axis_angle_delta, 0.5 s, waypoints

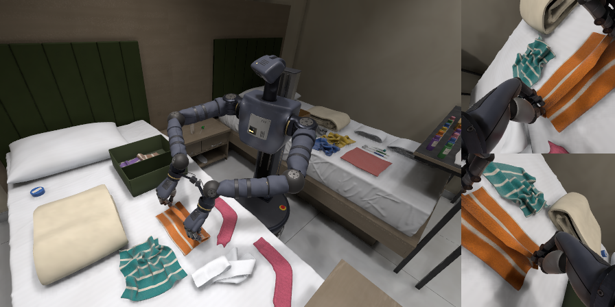R 624 -141 646, -15 -9 -98, 99 -4 -15, 0, tips 14 49 122, 22 49 125, 2 51 127, -12 47 121, -28 49 109. L 660 70 645, -11 15 -98, -94 32 15, 0, tips 16 -38 125, 22 -52 126, 4 -50 126, -12 -47 122, -27 -48 109. Base. Camera 1055 478 1437, -68 -47 -56, -60 79 7

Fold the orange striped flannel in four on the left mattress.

right position: 2.3 -0.5 -1.7; rotation: -0.01 1.00 -0.10 3.2; thumb: 0.7 3.2 -2.1; index: -0.4 -2.4 -1.2; middle: 0.3 -1.4 -0.8; ring: 0.0 0.0 0.0; little: 0.0 0.0 0.0
left position: 2.0 -0.4 -1.8; rotation: 0.42 0.90 0.12 3.3; thumb: 0.5 -4.2 -2.4; index: -0.3 2.4 -1.2; middle: 0.1 1.4 -0.8; ring: 0.0 0.0 0.0; little: 0.0 -0.1 0.0
base: 0.0 0.0 0.0
